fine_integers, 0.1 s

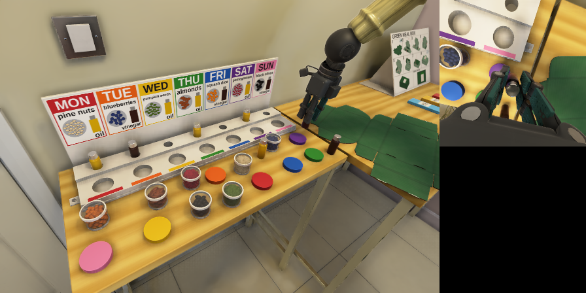R 608 -413 952, 14 -3 -99, -26 -97 0, 24. Base. Camera 389 299 1328, 51 -60 -62, -73 -68 5
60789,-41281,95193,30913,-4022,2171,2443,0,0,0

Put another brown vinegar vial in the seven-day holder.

66144,-41208,95937,30940,-4038,2206,1883,14,0,-3
